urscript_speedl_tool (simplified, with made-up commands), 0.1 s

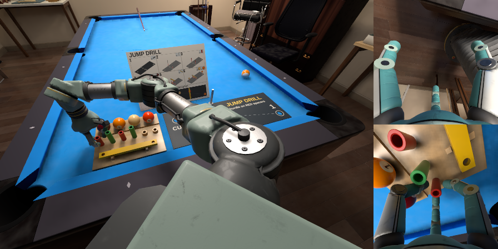R -379 505 384, 0 100 1, -67 0 -74, 33, tips 0 -25 146, 22 12 146, -21 13 146. L -440 330 -103, 0 100 0, 50 0 87, 142, tips 0 82 147, 71 -41 147, -71 -41 147. Base. Head -60 47. Camera 555, 0 73 68, 100 0 0

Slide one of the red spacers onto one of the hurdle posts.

right: speedl(in_tool([0.000, 0.000, 0.000, 0.00, 0.00, 0.00]), a=5)
right: rq_move(201)
right: set_thumb([0.000, 0.031, 0.000])
right: set_index([-0.031, -0.020, 0.000])
right: set_middle([0.030, -0.021, 0.000])
left: speedl(in_tool([0.000, 0.000, 0.000, 0.00, 0.00, 0.00]), a=5)
left: rq_move(0)
left: set_thumb([0.000, 0.000, 0.000])
left: set_index([0.000, 0.000, 0.000])
left: set_middle([0.000, 0.000, 0.000])
set_base([0.000, 0.000, 0.00])
set_head([0.00, 0.00])
